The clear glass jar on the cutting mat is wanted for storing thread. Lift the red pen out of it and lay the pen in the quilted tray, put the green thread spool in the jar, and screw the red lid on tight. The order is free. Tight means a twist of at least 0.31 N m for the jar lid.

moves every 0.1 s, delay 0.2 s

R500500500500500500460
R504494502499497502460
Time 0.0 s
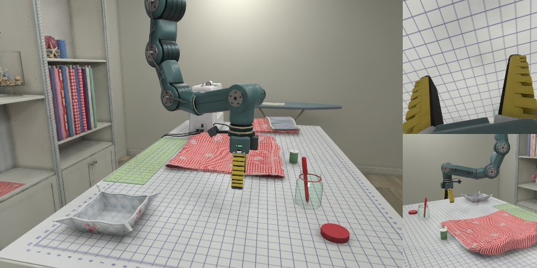C513 R526578433500600500520500598092e478526490

R511485504497492505460
R521475506494486509467
R528468508492480513500
R534465510491477516500
R537467511491476517500
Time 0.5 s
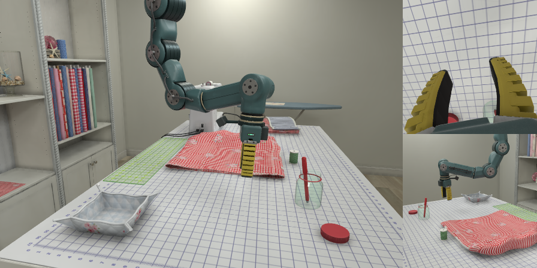C513 R534568436488599490499510599050e485524488

R541471512491475516500
R544476513491475516500
R545482514490475516500
R547488514490475516500
R544493514492478514500
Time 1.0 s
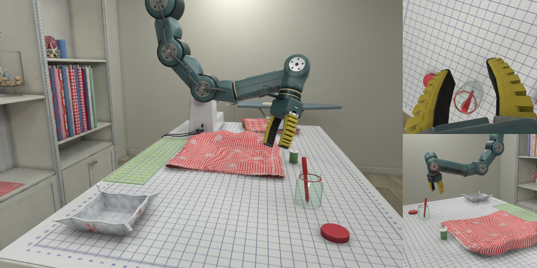C513 R557553443470587461449519584050e507517490

R539496512493482512500
R531500509494485509500
R524501507496488506500
R514501504498493504500
hold
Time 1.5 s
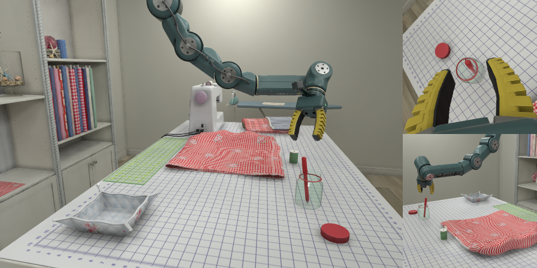C513 R577551450468573440421514559050e523506496

hold
R499501499500500499500
hold
R499503499499500500500
R497513496494501502500
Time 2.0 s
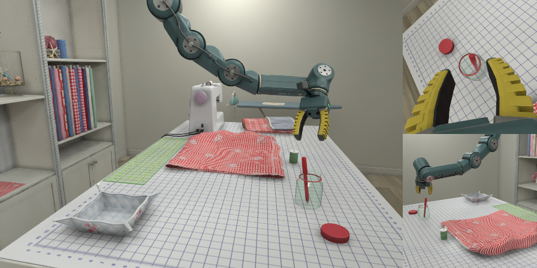C513 R578551450469572438419514557050e524506497

R494524490490501504500
R490530483492500503500
R488531477496500502500
R488525478498500501500
R492516484
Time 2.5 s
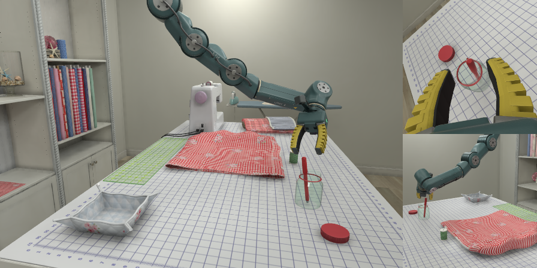C513 R574565441464563431419517556050e526505495

R495509492
hold
hold
hold
R500500500500500500460
R500500500500500500460
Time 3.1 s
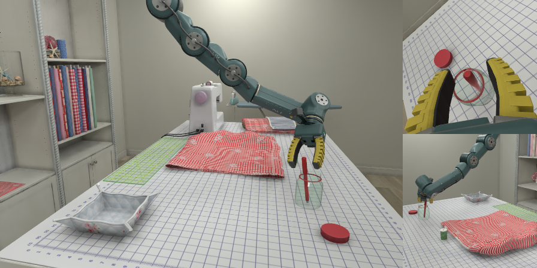C513 R572568438465563430419517556050e525506493

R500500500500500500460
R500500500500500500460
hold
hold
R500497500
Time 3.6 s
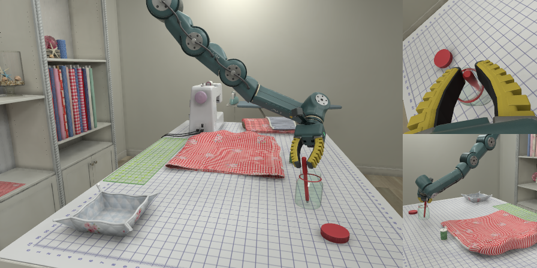C513 R572568438465563430419517556013e525506493

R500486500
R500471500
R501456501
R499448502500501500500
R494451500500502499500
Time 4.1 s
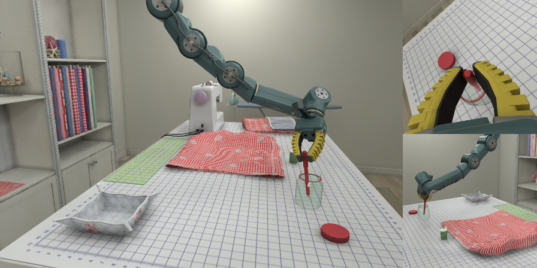C513 R572559438465563430419517556013e521509493

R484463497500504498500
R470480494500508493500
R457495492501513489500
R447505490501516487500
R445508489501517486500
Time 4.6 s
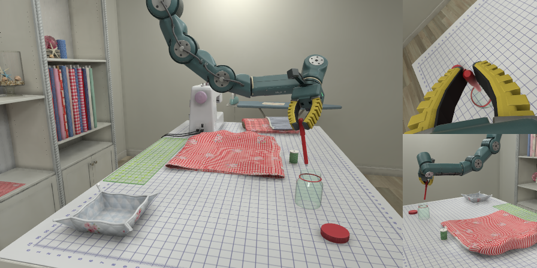C513 R563539437466567434426524563014e510514492

R443510490501517486500
R443511491501517486500
R442512492502517486500
R443513492502517485500
R444513492501517485500
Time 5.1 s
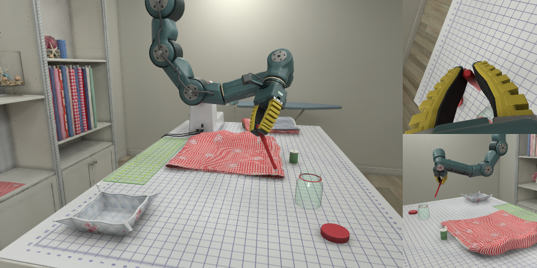C513 R528545430468580449461538584010e485523492

R444513493501517485500
R444514494501517485500
R445515495502517485500
R446515495502518484500
R446515495501518484500
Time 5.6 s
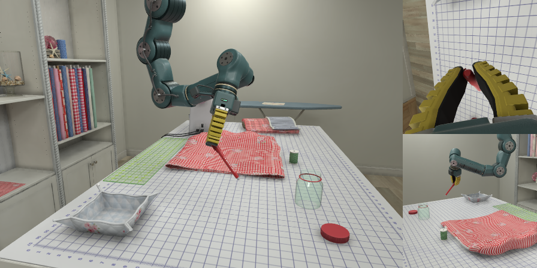C513 R497552426479590461503540592010e463525501

R446516495501518484500
R446517495501519484500
R447517495501519483500
R448517495502519483500
R449517494502520483500
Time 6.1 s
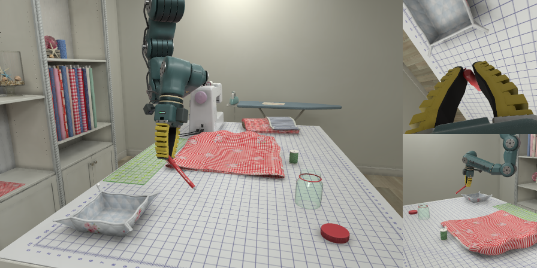C513 R467561423498595469546528584010e464523514

R451516494502519484500
R456514495502517486500
R463511495501515488500
R472509496501512490500
R481507497501508493500
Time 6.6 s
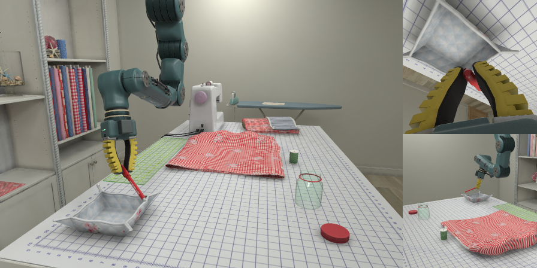C513 R442569420517594470577506563010e471525502

R490503498501504497500
hold
R500500500500500500500
hold
hold
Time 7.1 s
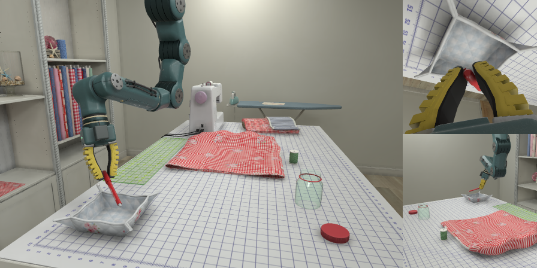C513 R437571419521593470582500557010e469526497

R500511500
R500523500
R500528500
R500529500
R500524500
R500517500
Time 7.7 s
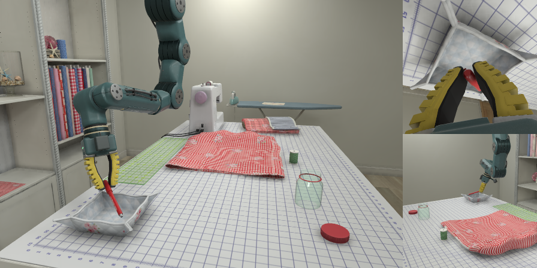C513 R437583419522593470582500558010e469527498

R500509500
hold
hold
R500499500500500500518
hold
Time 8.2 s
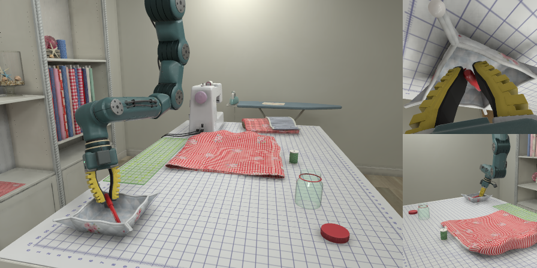C513 R437587419521593470582500558010e469527498

R500500500
hold
R500498500500499500500
R503488502500495501500
R507476505499489502500
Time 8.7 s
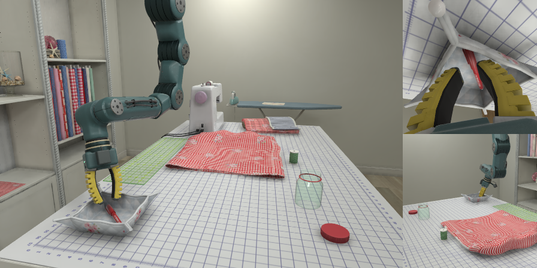C513 R437587419521593470581500558025e469527497

R515466511499482503500
R522462518499476504500
R532470527499473505500
R539481534499473505500
R543491538499474504500
